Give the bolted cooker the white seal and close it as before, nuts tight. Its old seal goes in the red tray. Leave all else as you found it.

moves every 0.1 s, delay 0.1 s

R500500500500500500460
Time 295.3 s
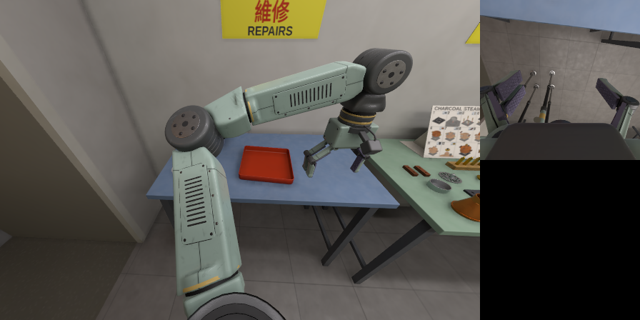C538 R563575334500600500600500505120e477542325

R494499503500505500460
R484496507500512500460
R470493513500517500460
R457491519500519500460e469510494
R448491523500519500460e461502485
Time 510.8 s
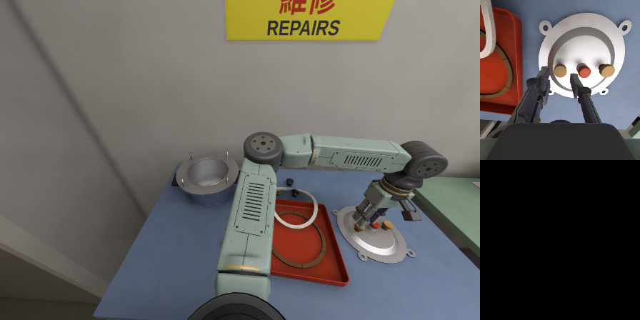C538 R604619325500600500600500506037e514561333

hold
R491498501500484500489
R479497502500469500500
R464497503500462500500e464485500
R453497503500461500500
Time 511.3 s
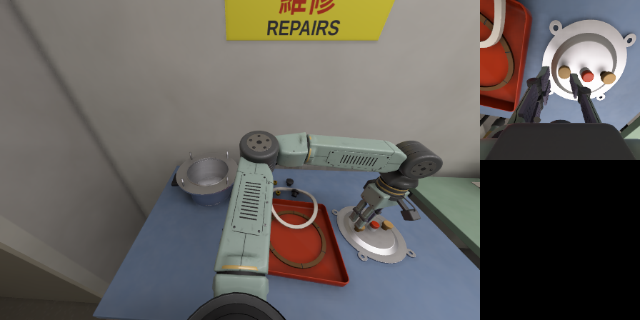C538 R600619326500600500596500527033e510560333

R443498504500461500500
R437500504500461500500
R435504505500461500500
R437507504499461501500
R447508503499462501500e448502485
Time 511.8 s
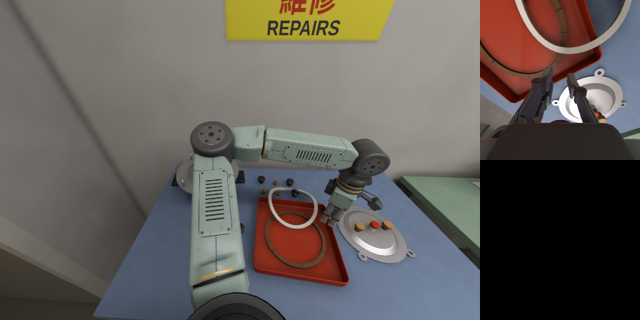C538 R571619327501600501557499582026e481553330

R457507503499464501500e459512489
R471506502500475500500
R482504502500488501500
R490503501500496501500
R494502501
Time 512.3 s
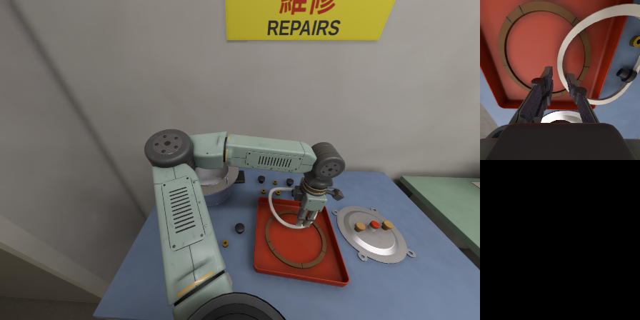C538 R552622329501600500510500599026e462555324

R497501500
R498500500
R499500500
hold
hold
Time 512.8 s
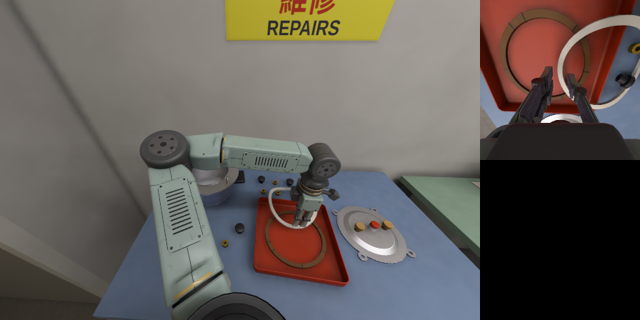C538 R550623329500600500510500600026e460555323

R500508500
R500516500
R500522500
R500522500
R500518500
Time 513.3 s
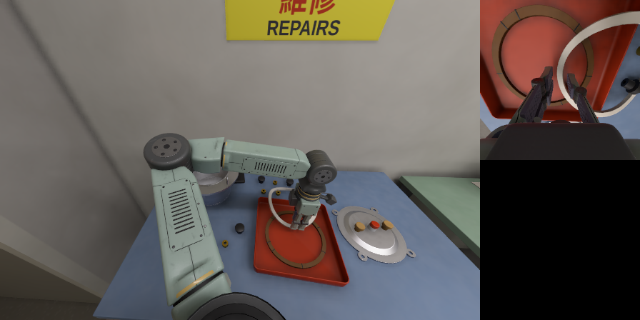C538 R550629329500600500510500600026e460557324

R500512500
R500508500
R500505500
hold
hold
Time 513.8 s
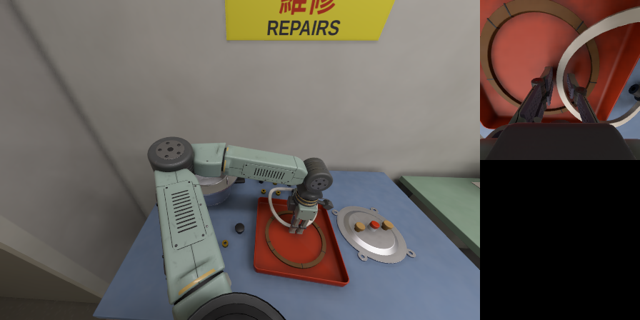C538 R550635329500600500510500600026e461560325

R500500500500500500481
hold
hold
hold
hold
hold
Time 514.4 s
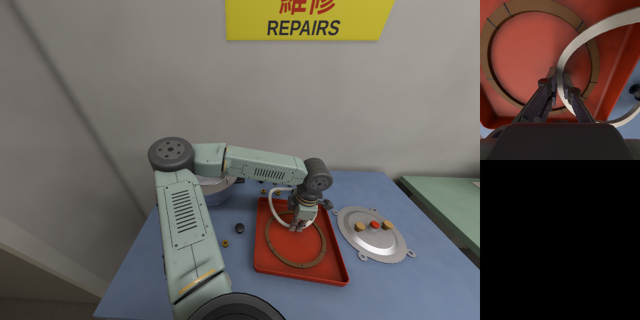C538 R550635329500600500510500600010e461560325

hold
hold
hold
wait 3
R500493501
R500485502
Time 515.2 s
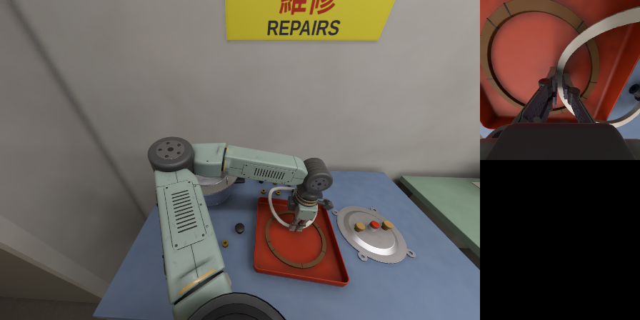C538 R550634329500600500510500600008e461560325

R500477504
R501472505
R501466509
R501463512
R501462517
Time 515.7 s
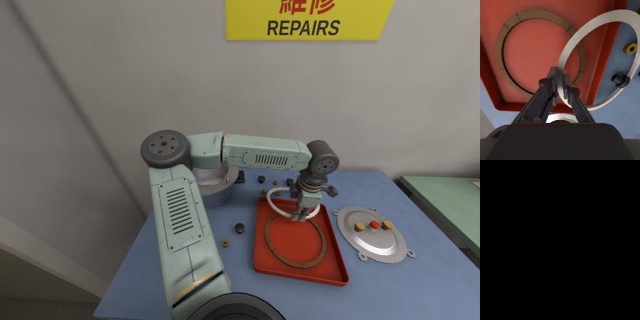C538 R550620332500600500510500600008e460555323

R502463522
R503467526
R503469528
R503473527
R503477525
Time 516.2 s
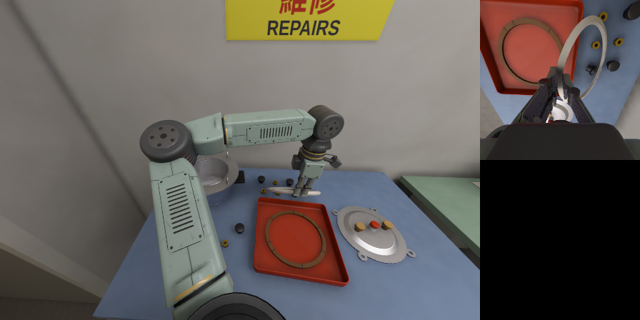C538 R551602344500600500510500600008e463549322

R502478520
R501476514
R501473507
R500469503
R498468501
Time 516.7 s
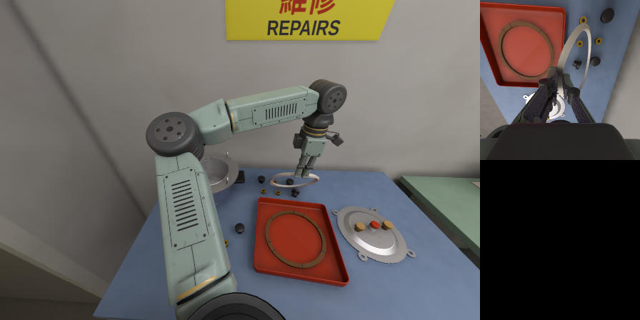C538 R552590352500600500510500600008e468544323

R494467501
R487466503500499500500
R481465505
R476466507500498500500
R473468508500498500500
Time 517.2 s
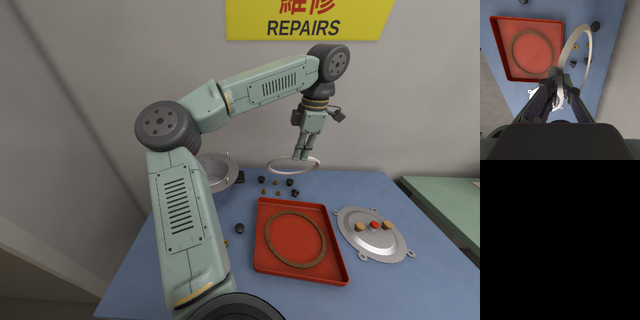C538 R546572353500600500509500600008e467538319

R470468508501498500500
R470470508503498500500
R468473509506497499500
R466477510508497499500
R461482511508498499500
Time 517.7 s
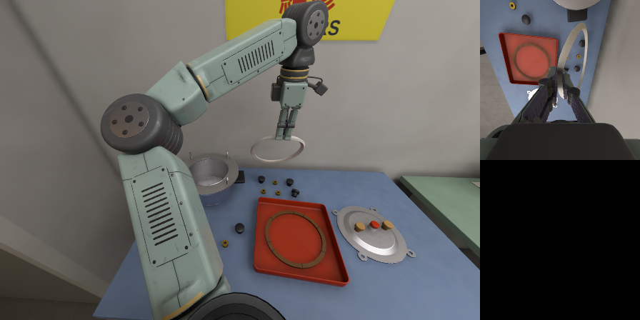C538 R530556358502600506504494600008e460533312

R460487511507498500500
R458492512504498501500
R458496511502498502500
R459499511501498502500
R458500511500497501500
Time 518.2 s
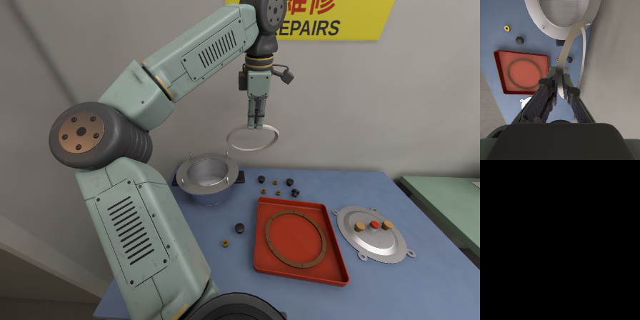C538 R509551363501599514501486599008e449533304

R458500510499497501500
R457500510
R457500511499498501500
R457500511
R459501510499498500500
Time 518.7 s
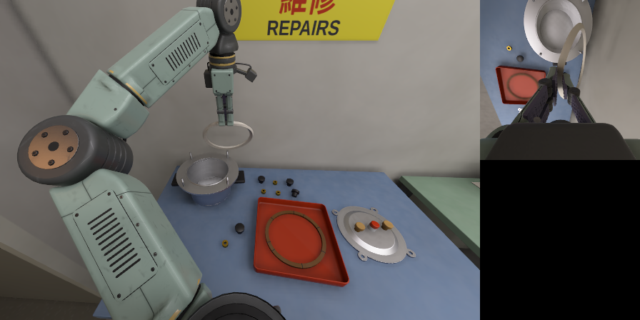C538 R487551369499599512497488599008e442536299

R462502509499497500500
R466505508498498500500
R472508507497499500500
R481511505496499500500
R488512503495499500500e501500501
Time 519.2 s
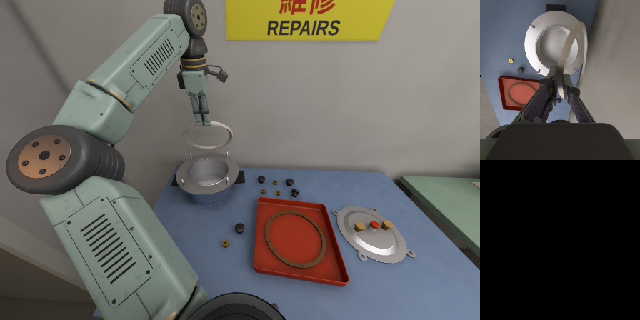C538 R469554373500600508494492599008e438539298

R495511501496500500500
R498507500497500500500
R500504500
R500502500
R500501500
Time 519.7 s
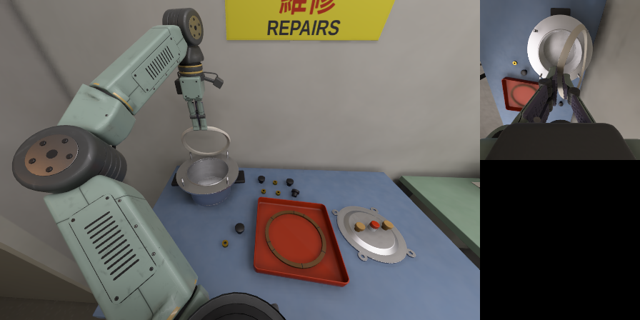C538 R467558374500600502493498600008e438540298

R500500500
hold
hold
hold
R500500500
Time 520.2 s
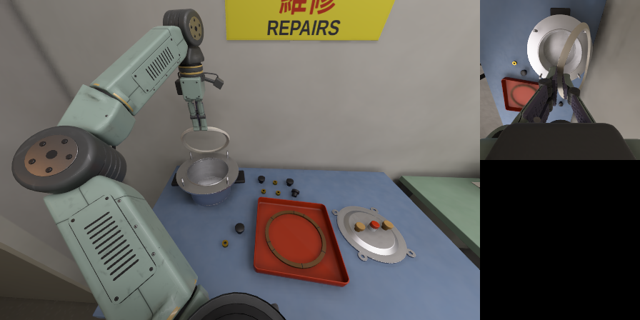C538 R467558374500600502493498600008e438540298

hold
hold
hold
hold
hold
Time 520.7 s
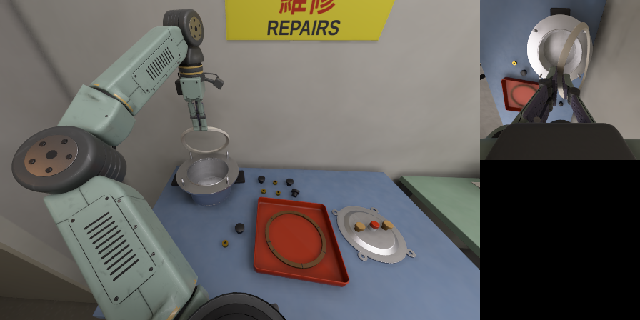C538 R467558374500600502493498600008e438540298

hold
hold
hold
hold
hold
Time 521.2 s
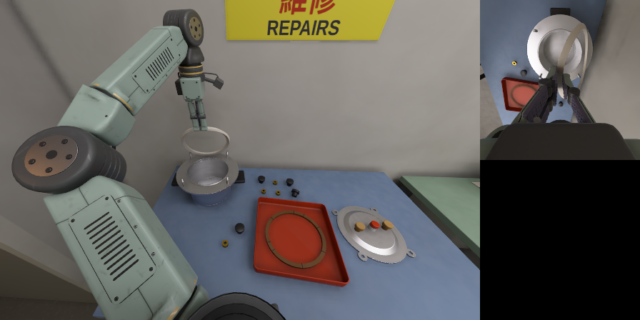C538 R467558374500600502493498600008e438540298

hold
hold
hold
hold
hold
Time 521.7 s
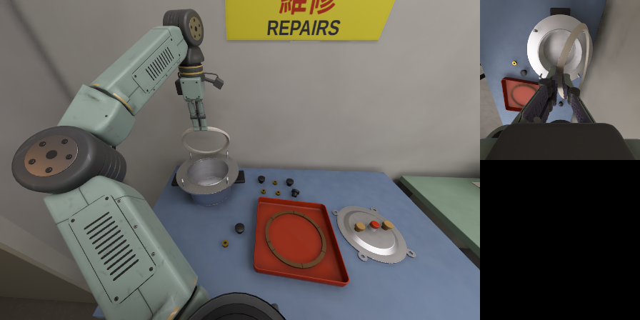C538 R467558374500600502493498600008e438540298

hold
hold
hold
hold
hold
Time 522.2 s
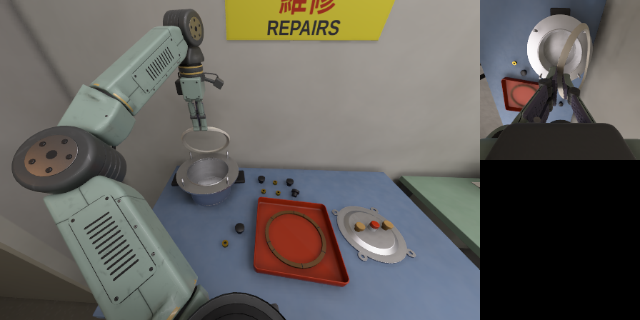C538 R467558374500600502493498600008e438540298

hold
hold
hold
hold
hold
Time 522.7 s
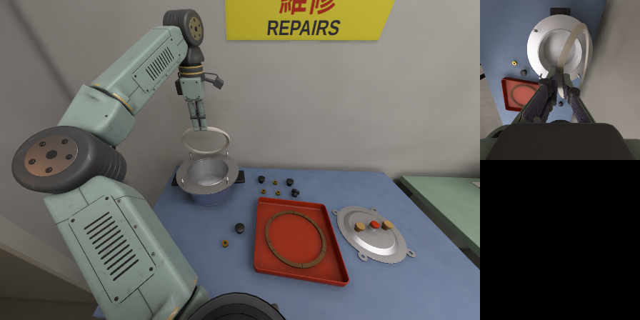C538 R467558374500600502493498600008e438540298

hold
hold
hold
hold
hold
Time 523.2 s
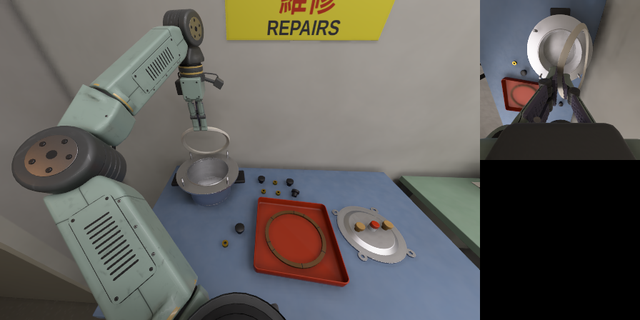C538 R467558374500600502493498600008e438540298

hold
hold
hold
hold
hold
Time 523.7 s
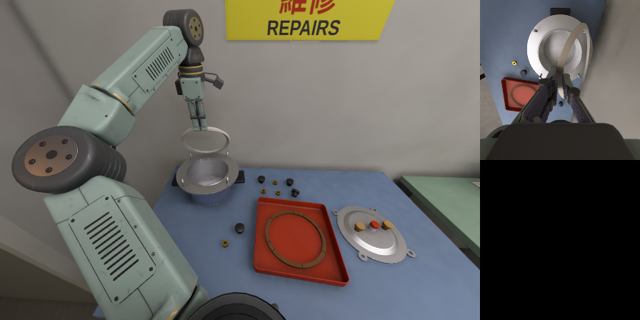C538 R467558374500600502493498600008e438540298

hold
hold
hold
hold
hold
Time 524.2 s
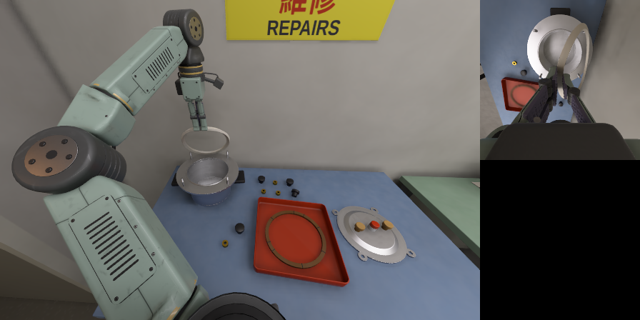C538 R467558374500600502493498600008e438540298

hold
hold
hold
hold
hold
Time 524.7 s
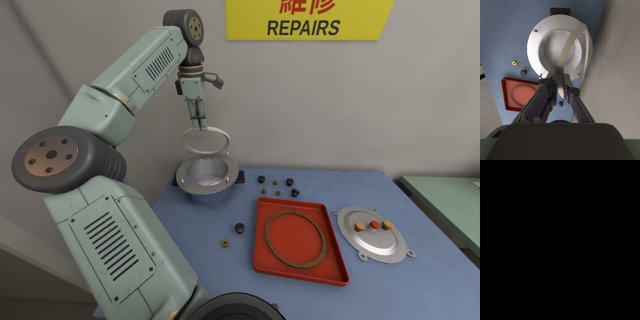C538 R467558374500600502493498600008e438540298

hold
hold
hold
hold
hold
hold
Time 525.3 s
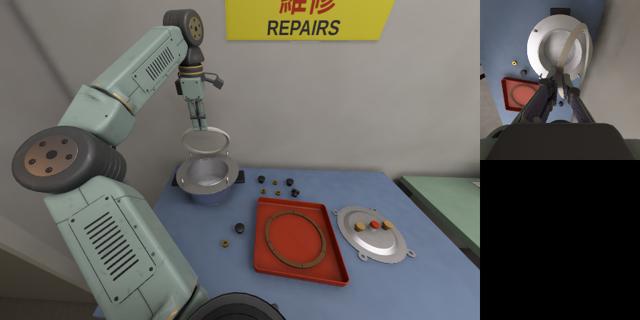C538 R467558374500600502493498600008e438540298

hold
hold
hold
hold
hold
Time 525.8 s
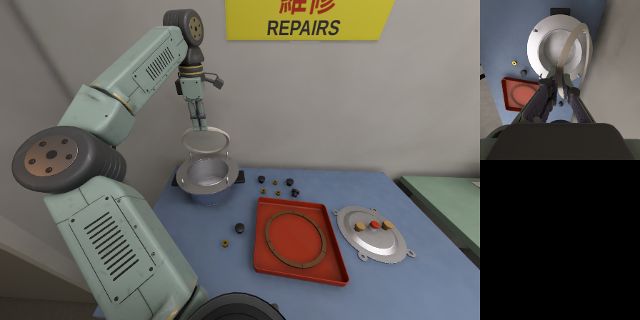C538 R467558374500600502493498600008e438540298

hold
hold
hold
hold
hold
hold
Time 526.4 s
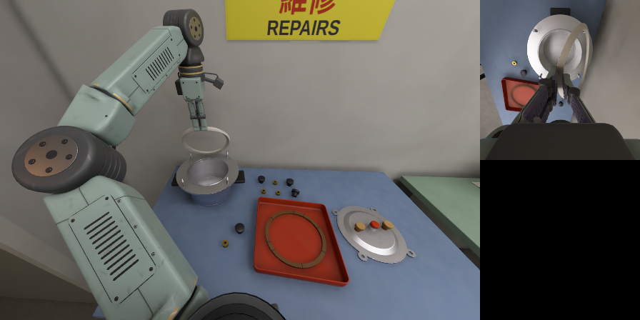C538 R467558374500600502493498600008e438540298

hold
hold
hold
hold
hold
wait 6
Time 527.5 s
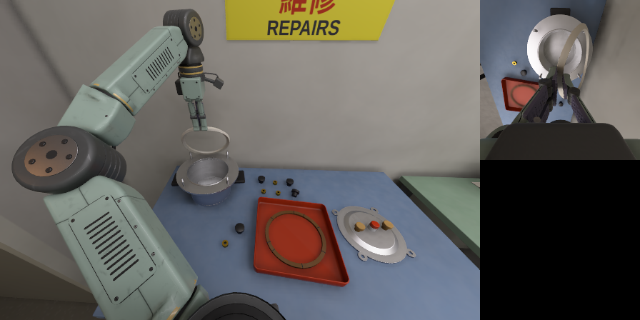C538 R467558374500600502493498600008e438540298

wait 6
R500506500499500500500
R499513500498500500500
R499520498
R499521495
R500520490
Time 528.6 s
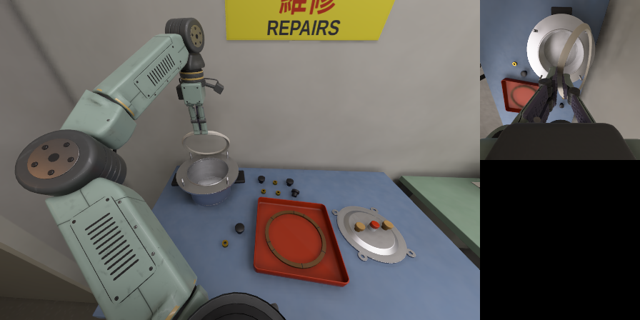C538 R467563373500600500493500600008e437542298

R500519486
R501519482
R501519479
R501521478
R501521479e487502480
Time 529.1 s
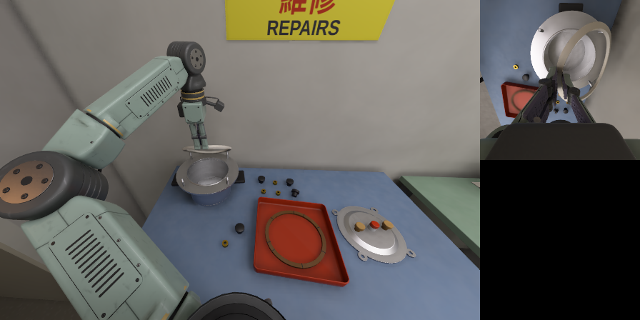C538 R467574366500600501493499600008e429548292

R501524481499500500500e490494477
R501524483e491498481
R501526485e490508486
R501527487
R500528490
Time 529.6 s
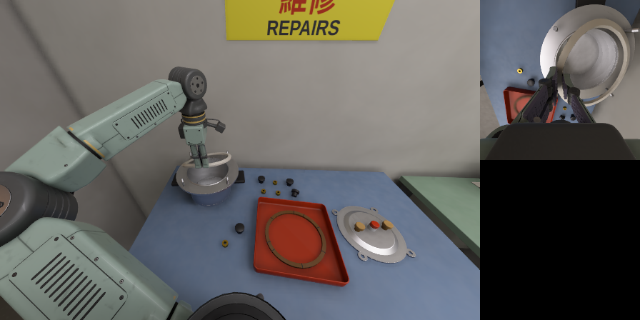C538 R468586356499600500493500600008e423549282

R501528492
R500526494
R500523496
R500519497
R501515498
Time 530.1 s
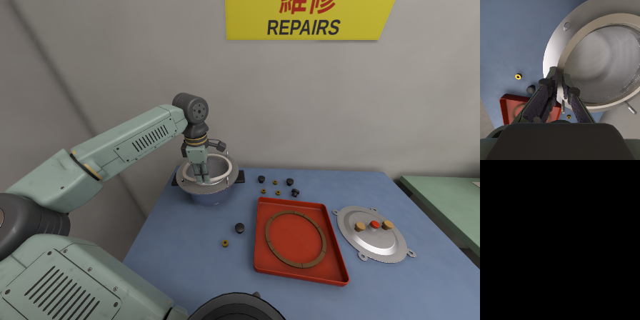C538 R468600352500600500493500600008e419556279

R500510498
R500507498
hold
hold
hold
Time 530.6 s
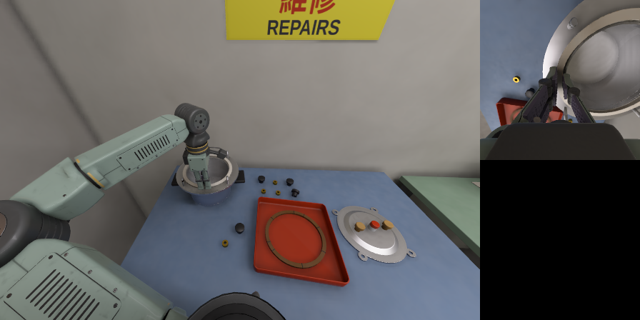C538 R468605351500600500493500600008e418558278

hold
hold
R501500499
R501500498500500500515
hold
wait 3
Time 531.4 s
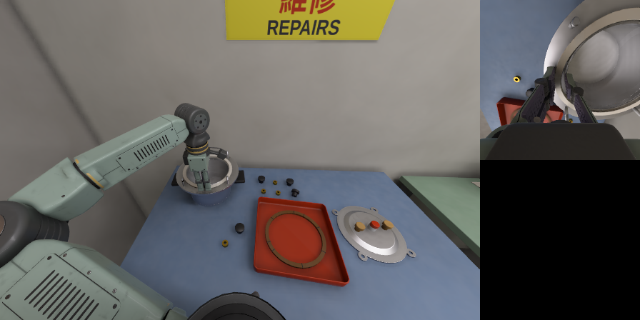C538 R468605351500600500493500600021e418558278

hold
R500499500
R500492500
R500485500
R500480500
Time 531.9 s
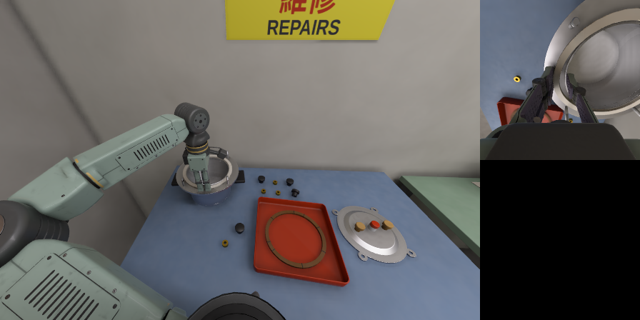C538 R468604351500600500493500600023e418558278

R500481500
R500486500
R501491500
R500495500
hold
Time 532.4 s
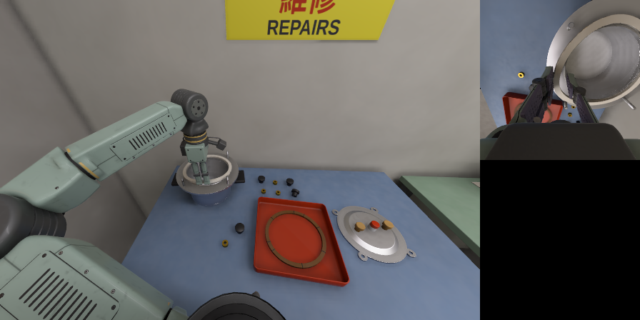C538 R468596351500600500493500600023e419554278

R500499500
hold
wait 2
R500510500
R500519500
R500522500
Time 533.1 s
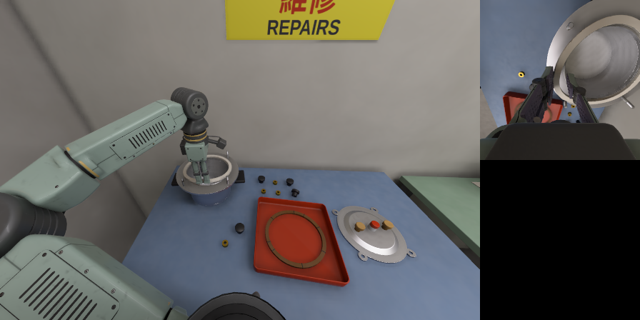C538 R468596351500600500493500600023e419554278

R500518500
R500513499
R500508499500500500520
R500503500
hold
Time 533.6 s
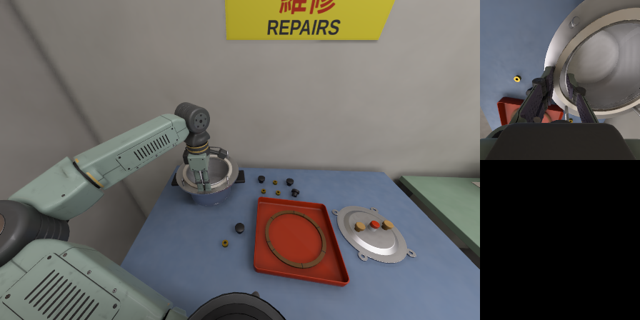C538 R468605351500600500493500600024e418558278

hold
hold
hold
hold
hold
R500501499
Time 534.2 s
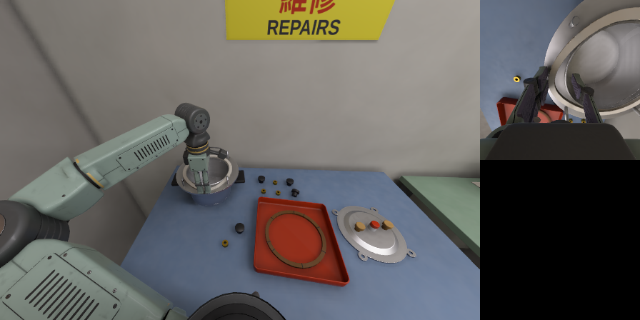C538 R468605351500600500493500600043e418558278

R500502498
R500504498
R500504499
hold
hold
R500491500
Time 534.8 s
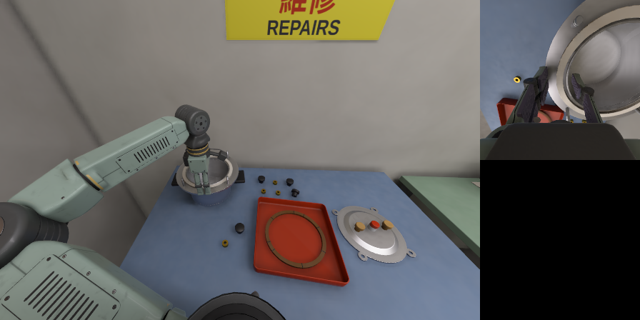C538 R468606350500600500493500600043e417559277

R501481499500501500493
R507472498500505500500
R516472497500510500500
R532478495500514500500
R546486492500516500500
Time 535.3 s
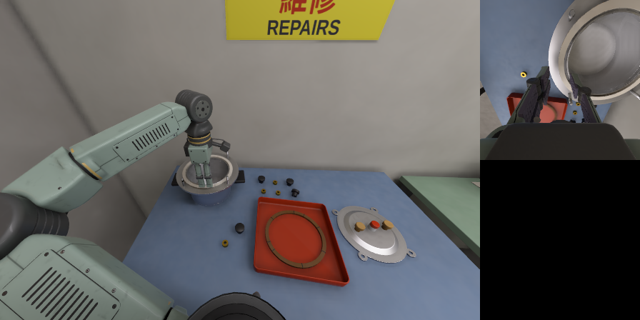C538 R471596350500600500500500600036e419554279

R557494490500516500500
R563497489500517500500
R565500488499517500500
R564500488500516499500
R565501487500516499500
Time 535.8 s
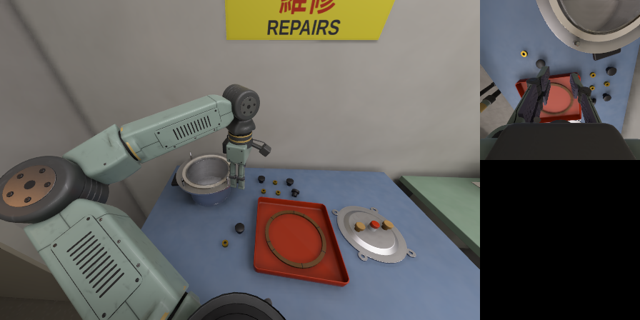C538 R503592344499600500532501595036e429550293

R564500488500516499500
R565500488500517500500
R565500489500516499500
R564500489500516499500
R565500488500517499500
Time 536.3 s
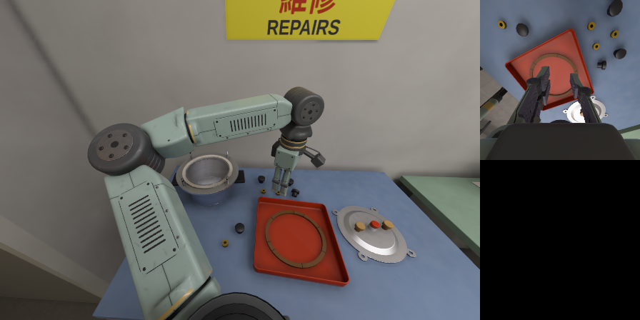C538 R537592338499600500557500582036e449546312

R565500488500517499500
R565500488500516499500e558504527
R564500489500516499500e561512526
R565501489500516499500e563509520
R564501488500516499500e563504512
